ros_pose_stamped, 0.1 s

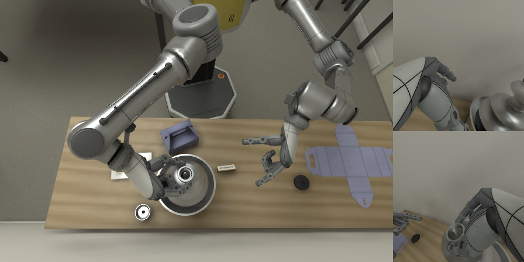R 731 -293 310, -3 79 -61, 100 -1 -6, 23, tips 14 22 134, 18 74 135, 7 48 67, -11 46 60. L 736 -95 262, -3 -79 -61, -100 -1 6, 73, tips 9 10 133, 16 -112 134, 7 -47 80, -11 -44 72. Camera 819 -304 845, -34 13 -93, 27 96 4
right_pose: {position: {x: 0.7305, y: -0.2927, z: 0.3100}, orientation: {x: -0.646, y: -0.621, z: -0.296, w: 0.331}}
right_gripper: {position: 0.0228}
right_thumb: {thumb_x: 0.0139, thumb_y: 0.0221, thumb_z: 0.1338}
right_index: {index_x: 0.0176, index_y: 0.0740, index_z: 0.1351}
right_middle: {middle_x: 0.0071, middle_y: 0.0484, middle_z: 0.0675}
right_ring: {ring_x: -0.0107, ring_y: 0.0462, ring_z: 0.0602}
left_pose: {position: {x: 0.7362, y: -0.0948, z: 0.2624}, orientation: {x: 0.645, y: -0.624, z: 0.295, w: 0.329}}
left_gripper: {position: 0.0735}
left_thumb: {thumb_x: 0.0087, thumb_y: 0.0103, thumb_z: 0.1329}
left_index: {index_x: 0.0163, index_y: -0.1119, index_z: 0.1338}
left_middle: {middle_x: 0.0070, middle_y: -0.0468, middle_z: 0.0801}
left_ring: {ring_x: -0.0111, ring_y: -0.0436, ring_z: 0.0715}

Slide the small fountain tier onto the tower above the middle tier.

right_pose: {position: {x: 0.7296, y: -0.2930, z: 0.3047}, orientation: {x: -0.646, y: -0.622, z: -0.295, w: 0.330}}
right_gripper: {position: 0.0074}
right_thumb: {thumb_x: 0.0129, thumb_y: 0.0442, thumb_z: 0.1288}
right_index: {index_x: 0.0190, index_y: 0.0536, index_z: 0.1292}
right_middle: {middle_x: 0.0071, middle_y: 0.0484, middle_z: 0.0679}
right_ring: {ring_x: -0.0107, ring_y: 0.0454, ring_z: 0.0609}
left_pose: {position: {x: 0.7361, y: -0.0949, z: 0.2625}, orientation: {x: 0.645, y: -0.624, z: 0.294, w: 0.328}}
left_thumb: {thumb_x: 0.0084, thumb_y: 0.0102, thumb_z: 0.1329}
left_middle: {middle_x: 0.0070, middle_y: -0.0468, middle_z: 0.0802}
left_ring: {ring_x: -0.0110, ring_y: -0.0433, ring_z: 0.0709}
